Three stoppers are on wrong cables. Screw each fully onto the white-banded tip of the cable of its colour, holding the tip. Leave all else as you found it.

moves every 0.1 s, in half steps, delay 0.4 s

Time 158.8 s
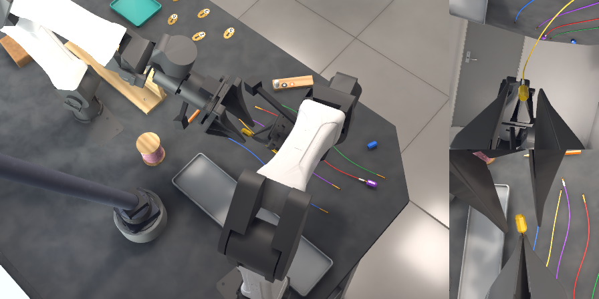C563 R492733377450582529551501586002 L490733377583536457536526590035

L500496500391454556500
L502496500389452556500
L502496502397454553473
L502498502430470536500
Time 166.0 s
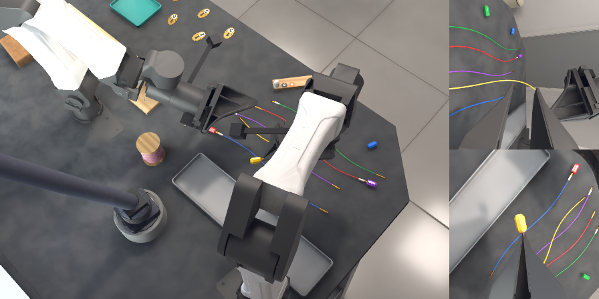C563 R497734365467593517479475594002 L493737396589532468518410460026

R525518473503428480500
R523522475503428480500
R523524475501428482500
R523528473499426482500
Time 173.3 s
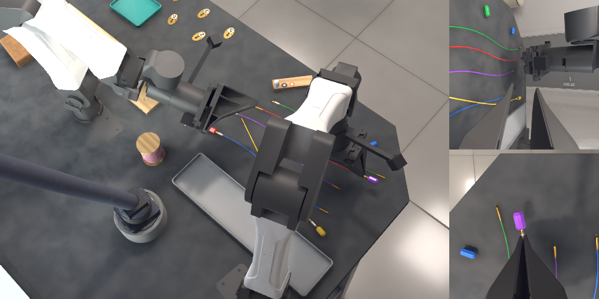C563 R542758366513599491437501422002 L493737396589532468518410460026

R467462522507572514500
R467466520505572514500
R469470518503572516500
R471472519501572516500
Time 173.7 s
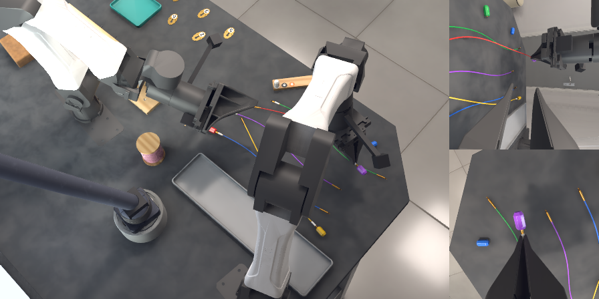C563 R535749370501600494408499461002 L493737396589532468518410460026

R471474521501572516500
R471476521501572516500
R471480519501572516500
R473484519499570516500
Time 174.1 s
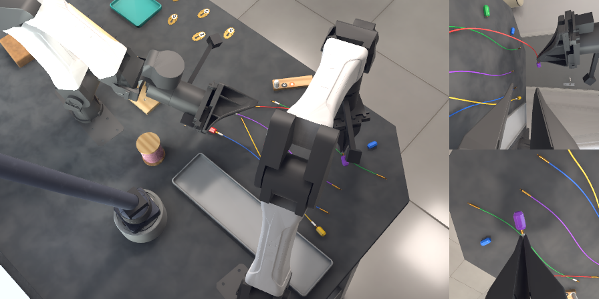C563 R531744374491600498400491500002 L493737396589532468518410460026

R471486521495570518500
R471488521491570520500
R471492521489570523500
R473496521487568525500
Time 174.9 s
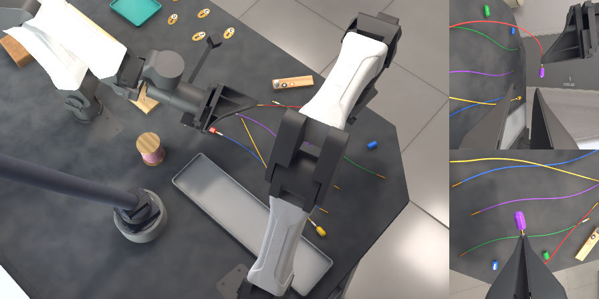C563 R521739382472596509443476579002 L493737396589532468518410460026

R471508521481566525500
R471508521479564525500
R473508521479560525500 L502500498
R477508521481550523500 L514504493
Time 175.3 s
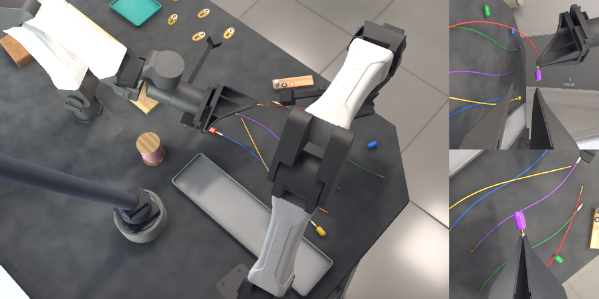C563 R515740385461591512485481597002 L493737396589532468518410460026

R483506517485540519500 L524508491500500500500
R491502510 L533508488
R494498504498510506500 L533510488
L524506491
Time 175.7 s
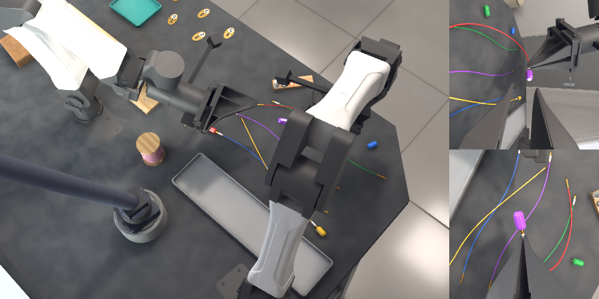C563 R510742389453587516524495597002 L494737395589533468518410460026

hold
R498498502
hold
L504496500498498498503
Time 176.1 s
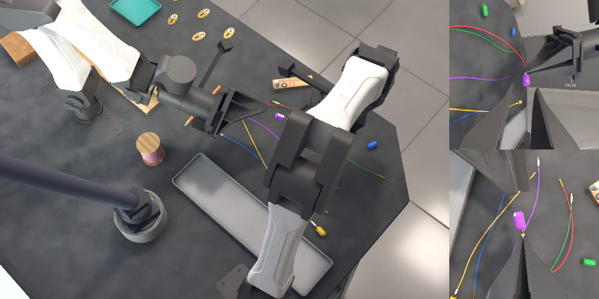C563 R509742390450585518534500594002 L499739393589533468519410460026

R500490500 L508492496500496498500
R502482498 L510486492500494496505
R500478498 L513482487502492496500
R500478498 L515484485502490496500
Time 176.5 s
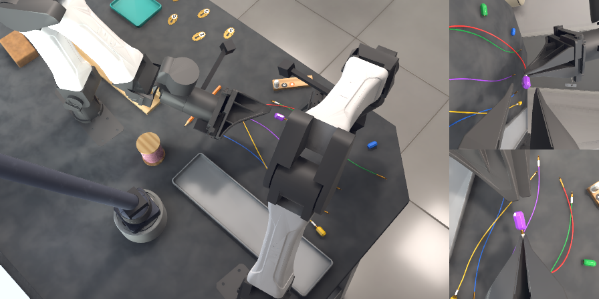C563 R509742390450585518534500594002 L499740393589533468519410460028

L519490487
L522500491
R500494500 L522504493500498500500
L520506493
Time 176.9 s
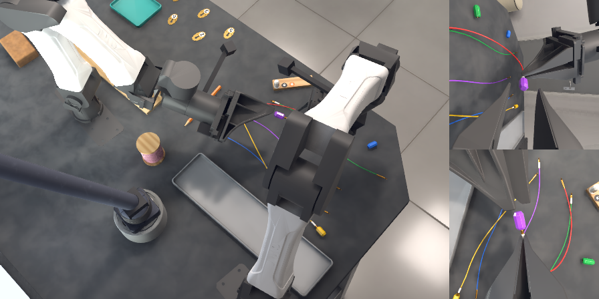C563 R509739389450585518534500594002 L502736391591531473518410460033

L514502497
R498496500500500500500 L508500500498498498500
L504496500
hold
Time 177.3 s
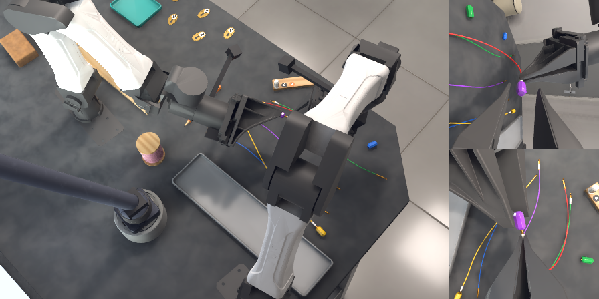C563 R510739389450585518535500594002 L506738389591531473519411459033

hold
hold
hold
hold
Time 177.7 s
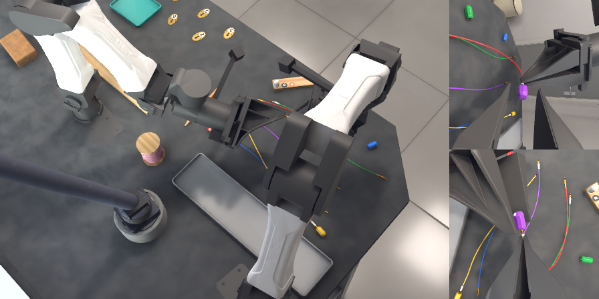C563 R509739390450585518534500594002 L506737389591531474519410460033

hold
hold
hold
hold
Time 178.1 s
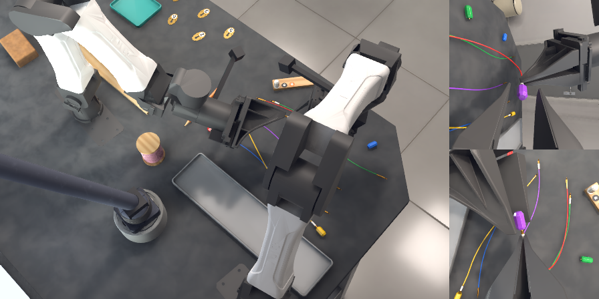C563 R509739390450585518534500594002 L506738389591531474519410460033

hold
hold
L502498500500500498476
hold
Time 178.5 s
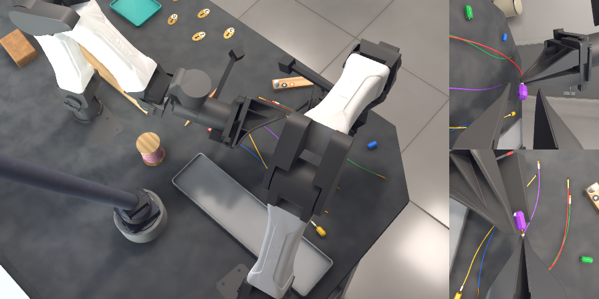C563 R509739390450585518534500594002 L506737389591531474519410460033

hold
L502494500498500498500
L502494500498500498497
L502494498498500498497
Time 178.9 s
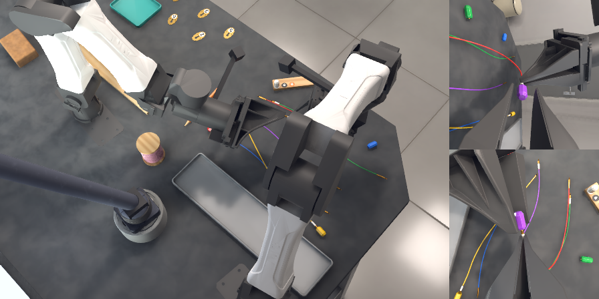C563 R509739389450585518534500594002 L506738389591531474519411460011

L502494498498500498497
L500494498472490505497
L500496500429476518497
L498498500393464529497
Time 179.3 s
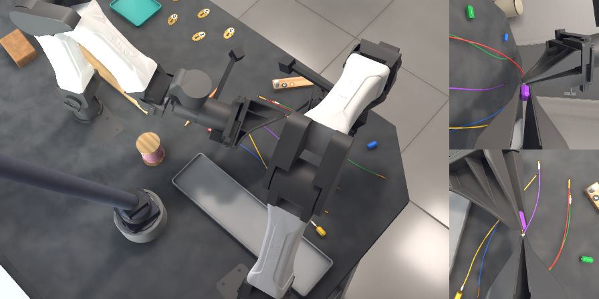C563 R509739389450585518534500594002 L506738389591531474519410460011

L498500500380460534497
L496500500378460534497
L496502498376460536504
L496502500376460536500
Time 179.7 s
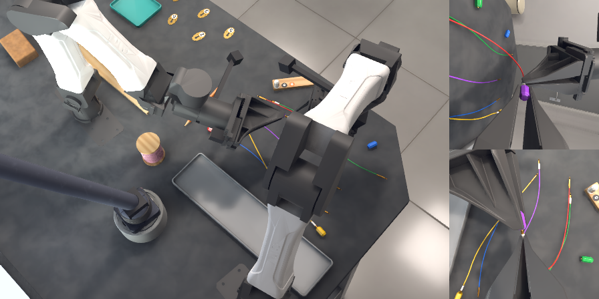C563 R509739389450585518535500594002 L506738389591531474532405498011

L496504500376458538500
L496504500378460538500
L496504500378460538500
L496504500378460540500
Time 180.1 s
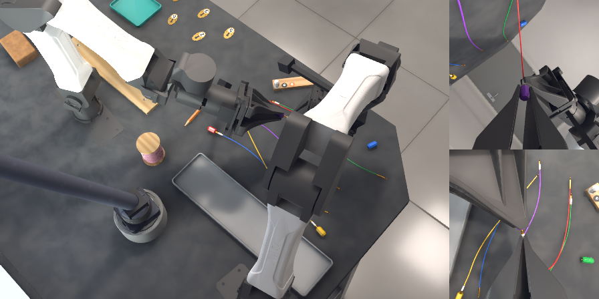C563 R509739389450585518535501594002 L506738389592530473540444573011

L496504500376458540500
L496504500378458540500
L496502500378458538500
L496502500378460538500
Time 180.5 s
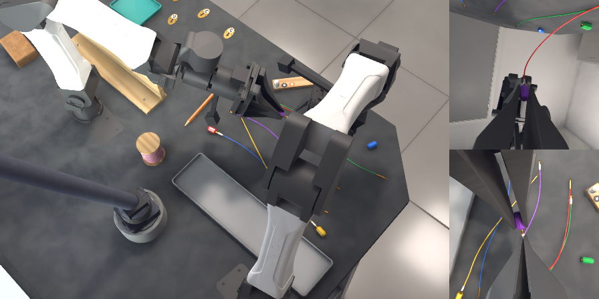C563 R509738389450585518535501594002 L506737389592529473521523595011

L498502498378462536500
L498502498376462536500
L498500498376460536500
L498500498405470527500
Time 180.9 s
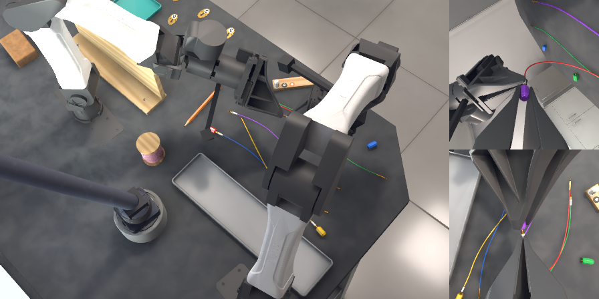C563 R509738389450584518535501594002 L506737390592531475485585550011

L498498500449484515500
hold
L498500498496500500500
hold
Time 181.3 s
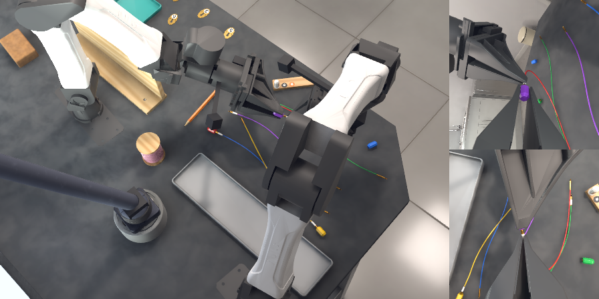C563 R509738389450584518535501594002 L506737390591532474462588473011

L498498498498502498510
L500498498498502500508
L500498496500502500518
L500500498528510491500
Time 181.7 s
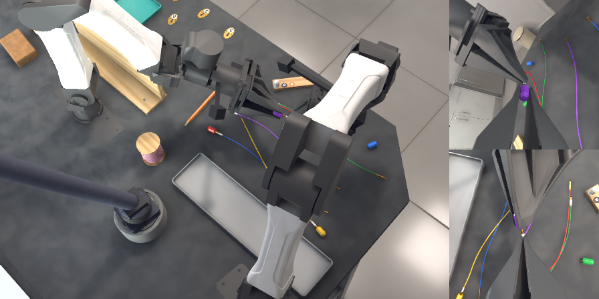C563 R509738390449584518535501594002 L506737390591532474461585466011

L500502498571524478500
L500500496607538469500
L500500498620542466500
L498502498624544466500
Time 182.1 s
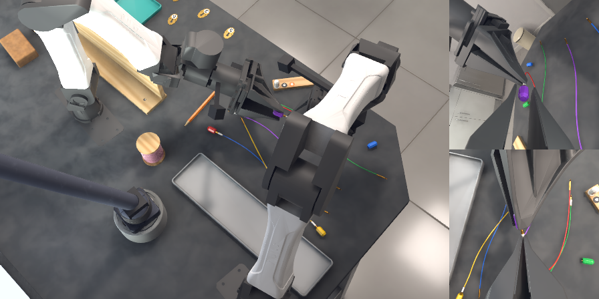C563 R509738389450584518535501594002 L506737390591531473463590476036

L498502500624542466500
L500502500622544466500
L500502502624544464500
L500502502624544464500
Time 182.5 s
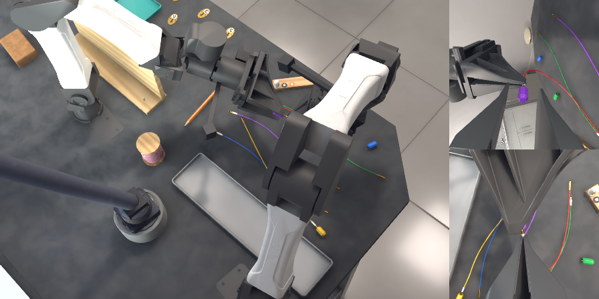C563 R509738389450584518535501594002 L506737389591531473484588545036

L500500502624542464500
L500500502622542464500
L500498502622542464500
L500498502624544462500
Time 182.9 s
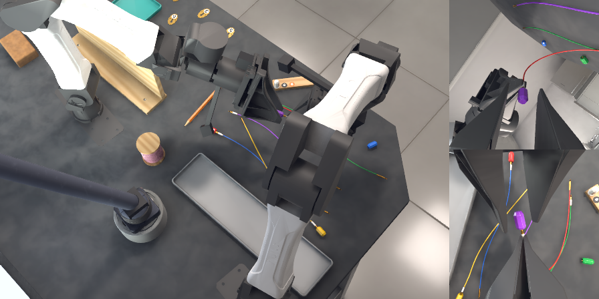C563 R509738390450584518535501594002 L505738389591532472520527594036

L502496502626544462500
L502498502624544462500
L502498502624544462500
L502496502624544462500
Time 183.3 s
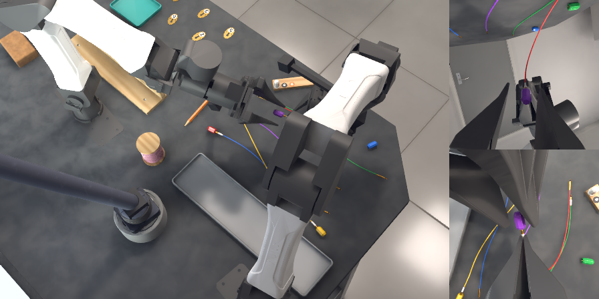C563 R509738390450584518535501594002 L505738389590532472542447574036

L502496502624542462473
L500496502595532469500
L500498500551518483500
L500498500518506493496
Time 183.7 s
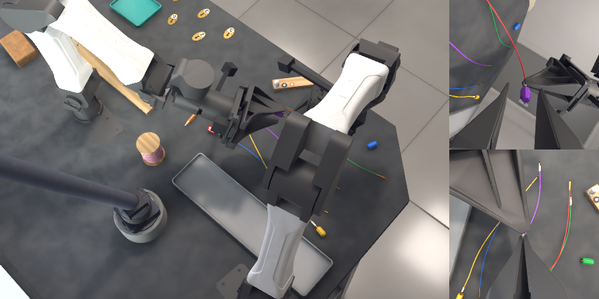C563 R509738390450584518535501594002 L506738390590533472534406498036

hold
L500498500472492507500
L500500500429476520500
L500500502393462531500
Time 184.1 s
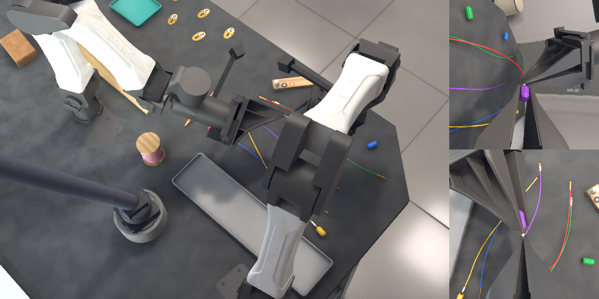C563 R509738389449584518535501594002 L506738390591532473518412455011

L498502502380456536500
L498502500376456538500
L498502498376456538500
L496502498374456540500
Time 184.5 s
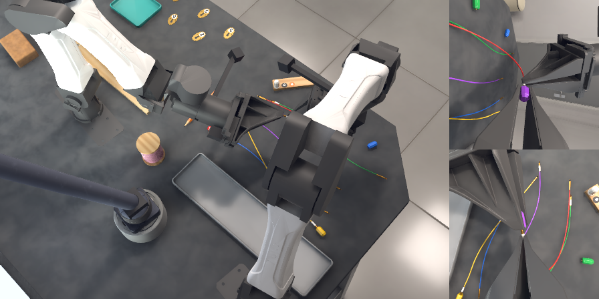C563 R509738390450584518535501594002 L506738390591532472531405493011

L496500498376456540500
L496500498378456538500
L498502500376456538500
L498502500374456538500
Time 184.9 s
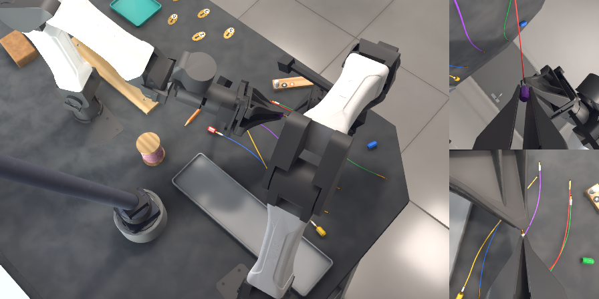C563 R509738389450584518535501594002 L506737389591531472540450577011

L498500500376458540500
L498500500376458540500
L498500500376458538500
L498500500376456536500
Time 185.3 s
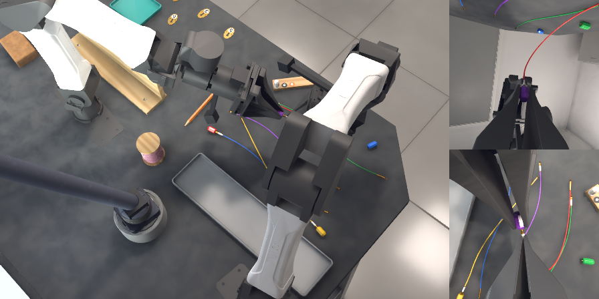C563 R509738389449584518535501594002 L506737389591531473521521595011

L498500500376458538500
L498500498376458538500
L498500498376460536500
L498500500405468527500
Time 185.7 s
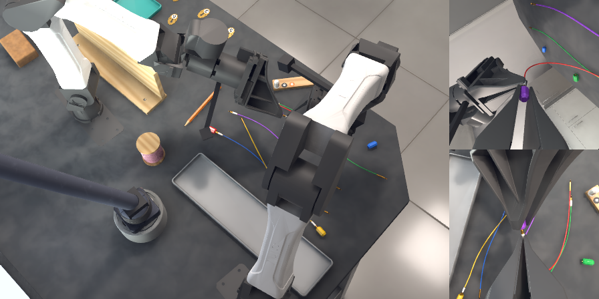C563 R509738390449584518535501594002 L506737389591532473485585550011

L498500500447484515500
hold
hold
L498500496498500500510
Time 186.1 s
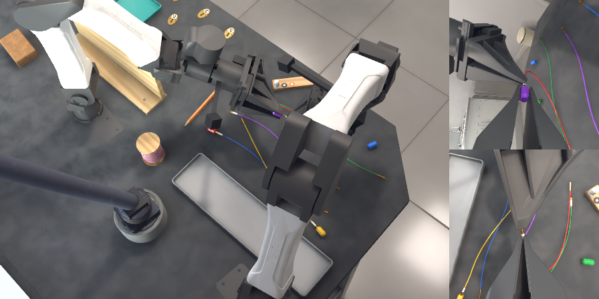C563 R509738390449584518535501594002 L505737390591532473461588473011

L498500496498500500508
hold
hold
L500498500510504498517
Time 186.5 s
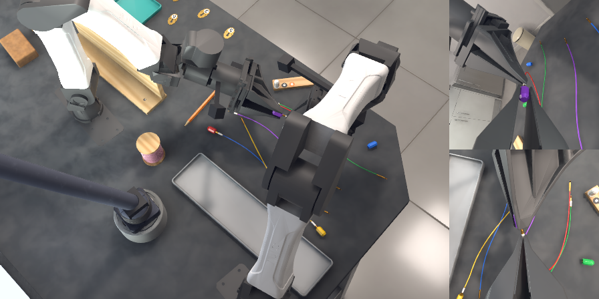C563 R509738390449584518535501594002 L505737390591532473460585465020

L500498500549518486500
L500500498591534473500
L500500498614542466500
L500500498622544464500
L500500500624544464500
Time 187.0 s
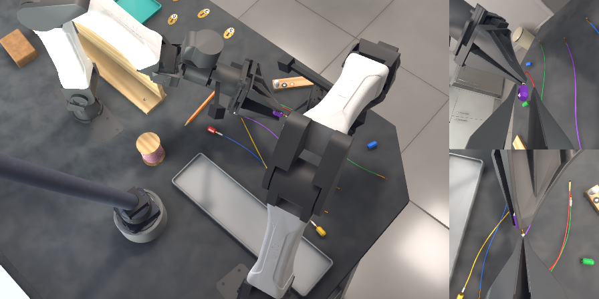C563 R509738390449584518535501594002 L505737390591532473460587470036

L498502500624544464500
L498502502624544464500
L500502502624546464500
L500500502624544462500
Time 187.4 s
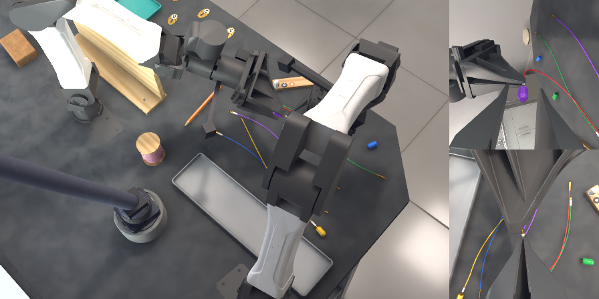C563 R509738390449584518535501594002 L505737389591532472487583554036

L500500502624544462500
L500500502624544462500
L500500502624544462500
L500498502622544462500
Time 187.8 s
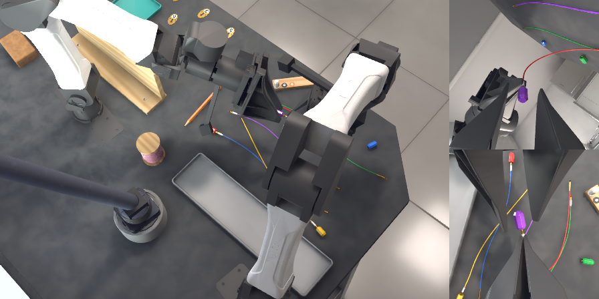C563 R509738390449584518535501594002 L505738389590532472520528594036

L502498502622542462500
L502498502622544462500
L502498502624544462500
L502496502624544460500
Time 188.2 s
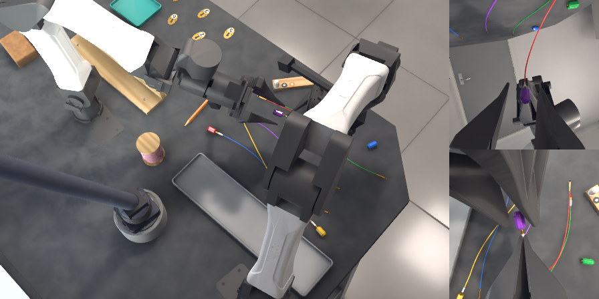C563 R509738390449584518535501594002 L505738389590533472542447573036

L502496502614540462473
L500498500575526476500
L500498498533512488500
L500500500508504498496
